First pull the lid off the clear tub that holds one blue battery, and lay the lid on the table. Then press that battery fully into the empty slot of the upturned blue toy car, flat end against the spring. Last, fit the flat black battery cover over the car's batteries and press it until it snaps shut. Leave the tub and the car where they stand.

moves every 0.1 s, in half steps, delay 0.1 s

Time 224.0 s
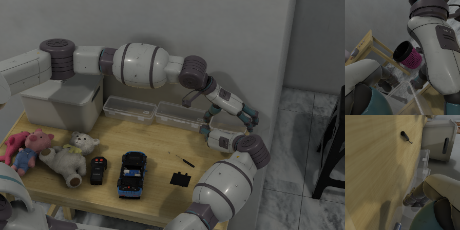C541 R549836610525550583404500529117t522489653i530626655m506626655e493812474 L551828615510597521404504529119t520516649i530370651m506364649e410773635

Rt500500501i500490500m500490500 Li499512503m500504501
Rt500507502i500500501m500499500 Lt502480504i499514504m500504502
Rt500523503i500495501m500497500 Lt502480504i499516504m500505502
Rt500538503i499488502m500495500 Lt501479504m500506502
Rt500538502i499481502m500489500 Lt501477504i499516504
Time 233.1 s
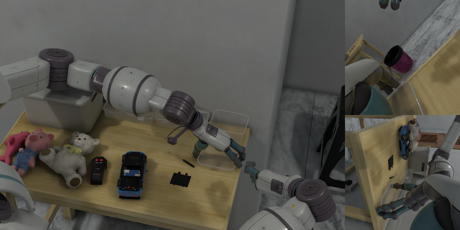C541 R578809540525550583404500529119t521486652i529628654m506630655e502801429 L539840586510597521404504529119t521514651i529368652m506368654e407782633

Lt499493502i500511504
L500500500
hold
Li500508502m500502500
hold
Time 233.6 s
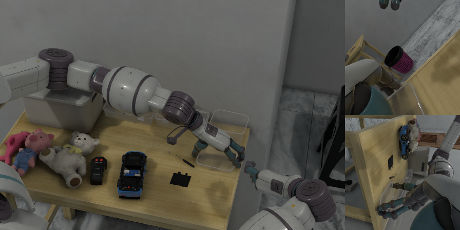C541 R578809540525550583404500529119t521486652i529628654m506630655e502801429 L539840586511597521404505529119t519518650i530371654m506371654e407782634

hold
hold
Li500504501
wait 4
Lt502488503i499504501
hold
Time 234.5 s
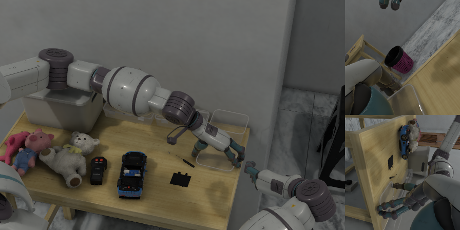C541 R578809540525550583404500529119t521486652i529628654m506630655e502801429 L539840586511597521404505529119t519519650i530371654m506371654e407782634

hold
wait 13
Lt499491502
hold
hold
hold
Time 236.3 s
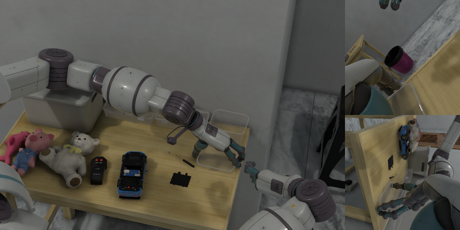C541 R578809540525550583404500529119t521486652i529628654m506630655e502801429 L539840586511597521404505529119t520516651i530370653m506370654e407782634

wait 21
Lt499490502i499504501m501503500
hold
hold
hold
hold
hold
hold
hold
hold
hold
hold
hold
hold
hold
hold
Lt501491502m499504501
hold
hold
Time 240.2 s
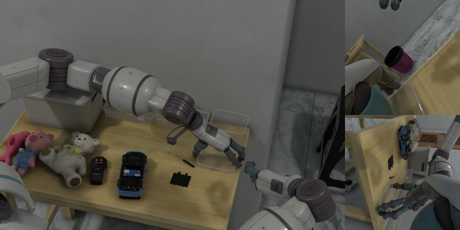C541 R578809540525550583404500529119t521486652i529628654m506630655e502801429 L539840586511597521404505529119t520515651i529369653m506369654e407782634

hold
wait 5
Lt499491502i500505502m501503501
hold
hold
hold
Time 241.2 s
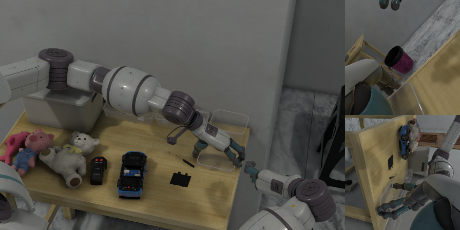C541 R578809540525550583404500529119t521486652i529628654m506630655e502801429 L539840586511597521404505529119t520515651i529368653m506369654e407782634

hold
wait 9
Lt500493502i500506502
Lt500497501i500503501m500502500
Lt500499500i500499500m500499500
Lt500499500
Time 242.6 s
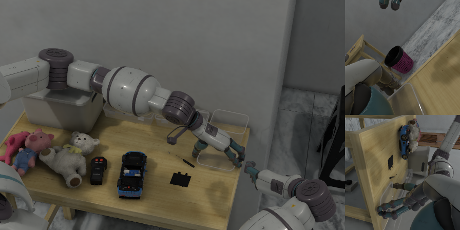C541 R578809540525550583404500529119t521486652i529628654m506630655e502801429 L539840586511597521404505529119t520517650i530369653m506369654e407782634

Lt500499500i500498499m500498499
Lt500501500i500499499m500499499
Lt500502500i500498499m500498498
Lt501505499i500494496m500495497
Lt501507496i500493495m500492495
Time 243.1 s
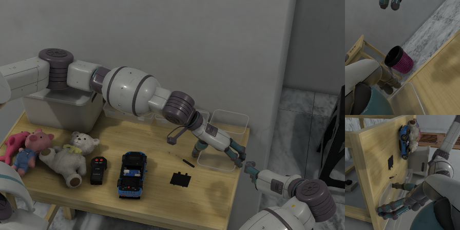C541 R578809540525550583404500529119t521486652i529628654m506630655e502801429 L539840586511597521404505529119t520518650i530365651m506366652e407782634

Lt501508495i500492494m500490493
Lt500507495i500494495m500492494
Lt500503497i500497498m500496497
Lt500500499i500500501m499500500
Li500502502m500502502
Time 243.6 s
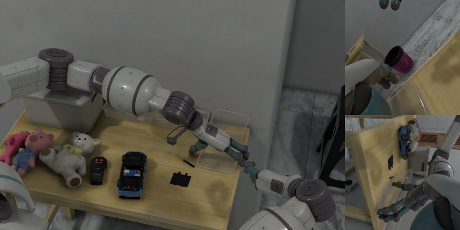C541 R578809540525550583404500529119t521486652i529628654m506630655e502801429 L539840586511597521404505529119t521526645i530356645m506355645e407782634

Li500500499m500499500
L500480500t497505497i500496496m500496497
L500452500t499503498i500499499m500500499
L498418506501500506500t500505497i500497498m500498498
L494400513501498513500e519436511
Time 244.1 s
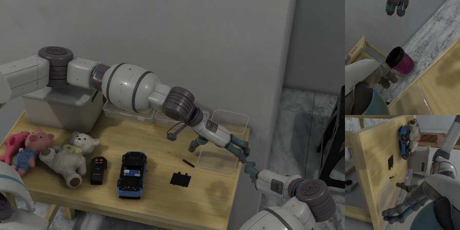C541 R578809540525550583404500529119t521486652i529628654m506630655e502801429 L539831586510597521404504529119t520529642i530355644m506355644e407778635

L492402522503496524500t501506497i500495496m500495496e531424504
L488420531502494536500t501506496i500498498m500498499e542426492
L489436536502494540500t500504498i500496497m500496497e545432485
L487444540502494543500t500502497m500498499
L485448539502496543500t500502496i500495495m500495495
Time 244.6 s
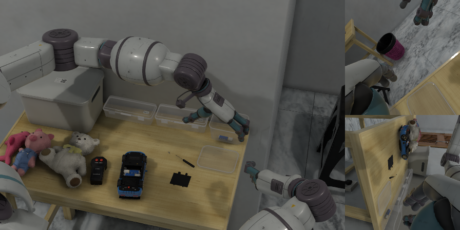C541 R578809540525550583404500529119t521486652i529628654m506630655e502801429 L535813593486596522405480525119t521537639i530350640m506350641e414763634

L485448539502494543500t501502497i500498498m500498498
L487448540503494541500t500502497i500496496m500496496
L487450540503494541500t500500499i500498499m500498499
L490462546503496541500t500503497i500495496m500495496
L495478557503496538500t500505496i500495495m500494495
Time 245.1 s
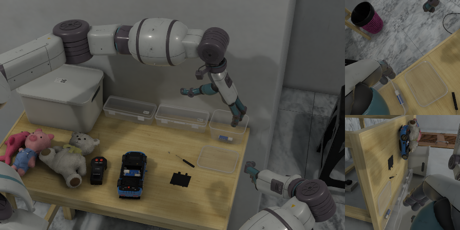C541 R578809540525550583404500529119t521486652i529628654m506630655e502801429 L530799604452585522417448521119t521539634i530345635m506345637e426750627

L502512560503496527500
L511544558m500498497
L509560543502500504500i500499499e512516486
L506552523
L503530507
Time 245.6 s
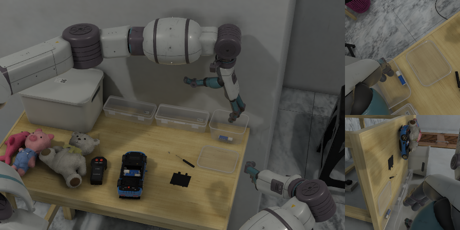C541 R578809540525550583404500529119t521486652i529628654m506630655e502801429 L531806617438576522426435518119t521544630i530341630m506340631e435749618

L500514500
hold
hold
hold
hold
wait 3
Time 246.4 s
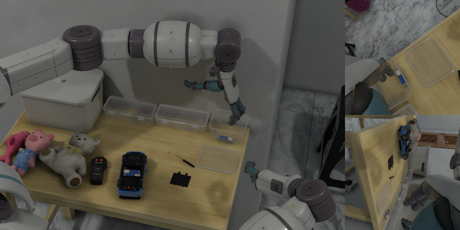C541 R578809540525550583404500529119t521486652i529628654m506630655e502801430 L531808617439576522426435518119t521544630i530341630m506340631e435750618

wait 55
L492518502502498501500
L483536503503498499500
L481550504503498499500
L485548504503498499500
L493546500
L498538499
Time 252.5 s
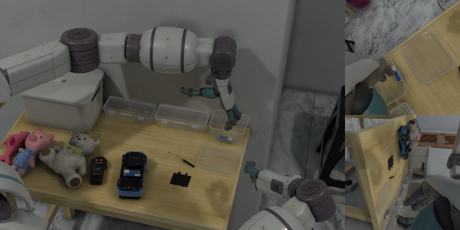C541 R578809540525550583404500529119t521486652i529628654m506630655e502801429 L527818618438575523426435515119t521544630i530341630m506340631e431757621

L500522500
hold
hold
hold
hold
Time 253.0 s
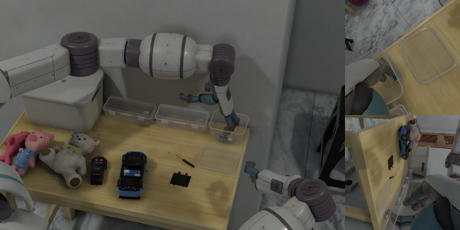C541 R578809540525550583404500529119t521486652i529628654m506630655e502801430 L527822617439575523426435515119t521544630i530341630m506340631e431758621

hold
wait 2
L500504500
L500508500
L500508500
L502508501
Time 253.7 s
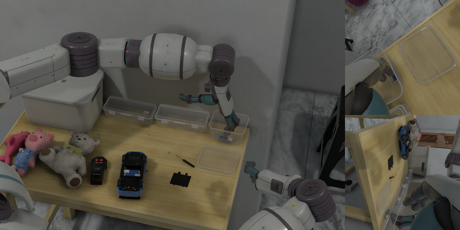C541 R578809540525550583404500529119t521486652i529628654m506630655e502801429 L527823617439575523426435515119t521544630i530341630m506340631e431758621

L501506498
L501508498
L500508500e499496502
L500500500
Le501502498
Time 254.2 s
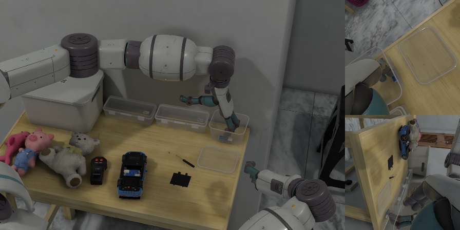C541 R578809540525550583404500529119t521486652i529628654m506630655e502801429 L528824617439576523425436515119t521544630i530341631m506340631e431758621

Li500499500
hold
hold
hold
hold
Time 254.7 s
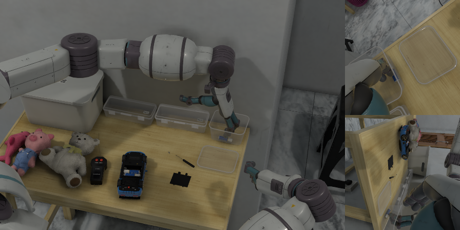C541 R578809540525550583404500529119t521486652i529628654m506630655e502801429 L528824617439576523425435515119t521544630i530340631m506340631e431759621

hold
Li501499499
hold
L501504503
L501508503502500501500
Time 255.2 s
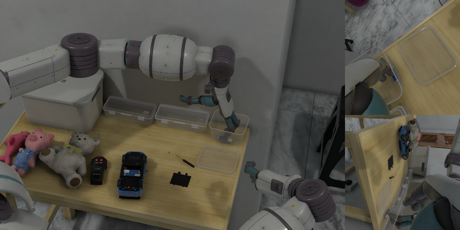C541 R578809540525550583404500529119t521486652i529628654m506630655e502801429 L528824617439576523425435515119t521544630i530340630m506340631e431759621

L501508506504500501500
L503508509507500500500
L504508515509500501500
L504508515511498502500
L503508514511498502500i500498499
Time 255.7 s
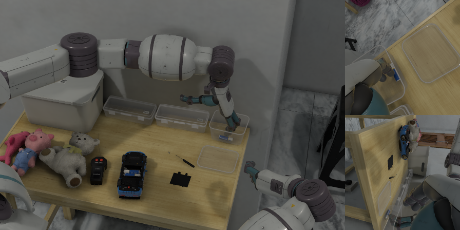C541 R578809540525550583404500529119t521486652i529628654m506630655e502801429 L529824620440576526424436513119t521544630i530341631m506340631e431759621

L503506514509500501500
L503500509507502500500
Li500501501
L501488498
L501474496497500501500
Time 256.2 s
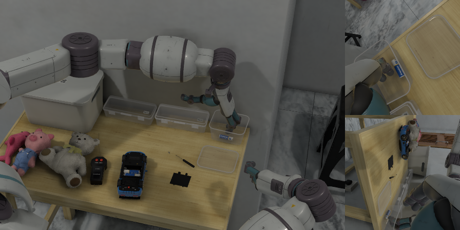C541 R578809540525550583404500529119t521486652i529628654m506630655e502801429 L529825622440574530424435509119t521544630i530340630m506340631e432758620

L504462488493500503500
L505462482488500504500
L509466477486500503500
L505472482488498504500
L504482488
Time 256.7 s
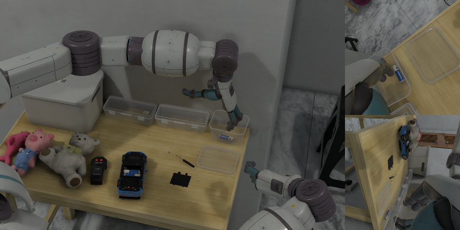C541 R578809540525550583404500529119t521486652i529628654m506630655e502801429 L530817618439575525425435514119t521544630i530340631m506340631e434756619

L502492494496500502500
hold
hold
hold
hold
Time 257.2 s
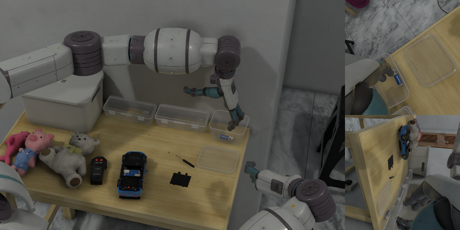C541 R578809540525550583404500529119t521486652i529628654m506630655e502801429 L531815617438575522426434516119t521544630i530340631m506340631e435755618

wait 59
L491516506
L485534511
L485542511
L493536507e491508506
L498522503e496504502
hold
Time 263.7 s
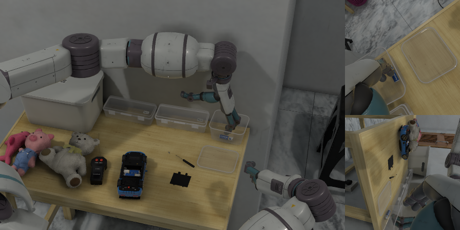C541 R578809540525550583404500529119t521486652i529628654m506630655e502801429 L528822618438575522426434516119t521544630i530340631m506340631e432758620

hold
hold
hold
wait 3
L500502500
L500506500
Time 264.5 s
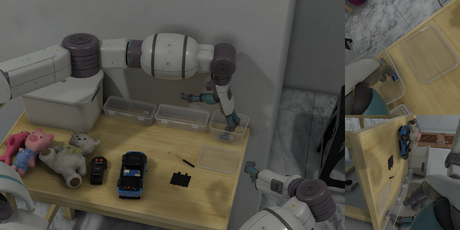C541 R578809540525550583404500529119t521486652i529628654m506630655e502801429 L528823619438575522426434516119t521544630i530340631m506340631e432759620

L500508500
L500506500
L500506500
L500500500i500499499
hold
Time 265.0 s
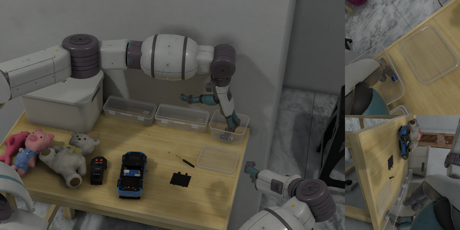C541 R578809540525550583404500529119t521486652i529628654m506630655e502801429 L528824618438575522426435516119t521544630i530341631m506340631e432759620

hold
hold
hold
hold
hold
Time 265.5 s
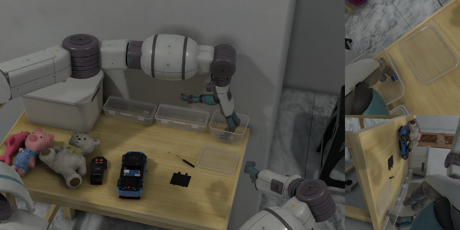C541 R578809540525550583404500529119t521486652i529628654m506630655e502801429 L528824619438575522426434516119t521544630i530340630m506340631e432759619

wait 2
L500502500
L499504502501500498500
L501504506504500498500
L503504509506500499500
L505502511507500500500
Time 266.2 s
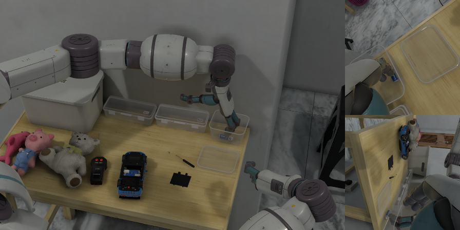C541 R578809540525550583404500529119t521486652i529628654m506630655e502801429 L528824619439576523425435515119t521544630i530340630m506340631e432759620

L503504509507500500500i500500501
L502504508507500500500
L501502506
L501492503
L502480497
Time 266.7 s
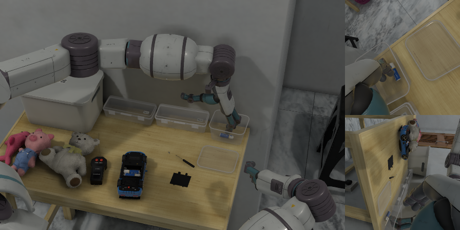C541 R578809540525550583404500529119t521486652i529628654m506630655e502801429 L529824621440575527424436512119t521544630i530340631m506340631e432759620

L505470489496500502500
L508470481493500503500i500500499
L509476484491500503500
L507482486
L506490492496500502500
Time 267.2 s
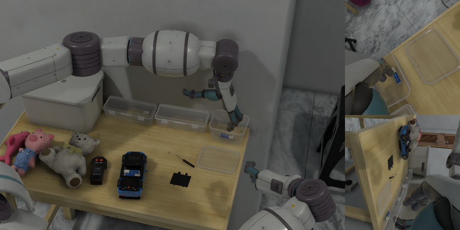C541 R578809540525550583404500529119t521486652i529628654m506630655e502801429 L530818618439575524426435515119t521544630i530340630m506340631e434756618

hold
hold
hold
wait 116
L497502501
L489514505
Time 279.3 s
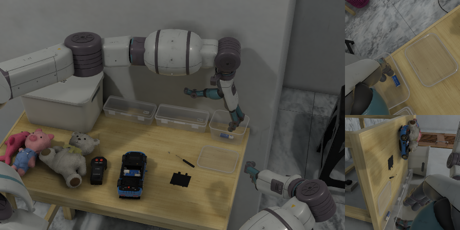C541 R578809540525550583404500529119t521486652i529628654m506630655e502801429 L531816617438575522426434516119t521544630i530340630m506340631e435756617

L483528507498502499500
L485534507
L492532504
L499524502
L500516500
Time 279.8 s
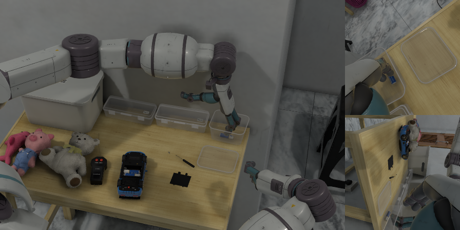C541 R578809540525550583404500529119t521486652i529628654m506630655e502801429 L528822618438576522426435517119t521544630i530340630m506340631e432759620

L500510500
L500510500
L500510500e503498499
L500510500
L500510500i499500500
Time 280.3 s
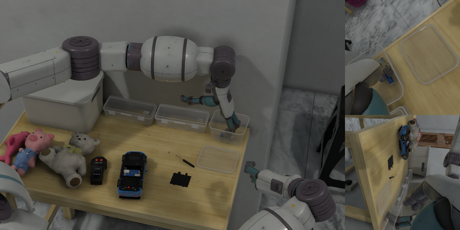C541 R578809540525550583404500529119t521486652i529628654m506630655e502801429 L528826618439576522426435517119t521544630i531340630m505340631e432761619

L500510500m501499500
L500512500
L499512502501500503500m502498500
Li498500500m503498500
hold
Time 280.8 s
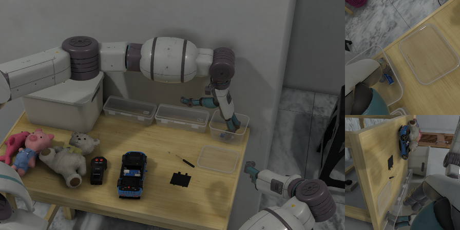C541 R578809540525550583404500529119t521486652i529628654m506630655e502801429 L528827618439576522425436517119t521544630i531341630m504340631e432761620

Li497500500m504499500
hold
Li496499500
Lm505499499
hold
Li495500500
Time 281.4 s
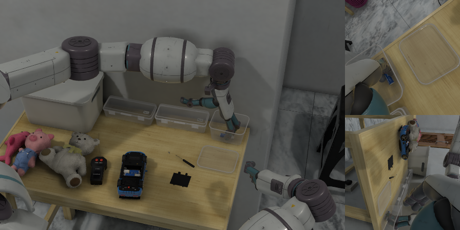C541 R578809540525550583404500529119t521486652i529628654m506630655e502801429 L528827618440576522425436517119t521544630i531340631m504340631e432761620

Lm505498500
Lm506498500
L498502499
L498494499i494500499
L500476500
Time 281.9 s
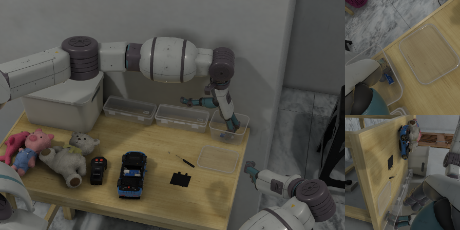C541 R578809540525550583404500529119t521486652i529628654m506630655e502801429 L528827618439576522425436517119t521544630i531340631m505339632e432761620

L500450500m506500499
L497422498m506500500
L488396492500498500500i493502500e490446518
L469398481498496499500
L437438464496494495500
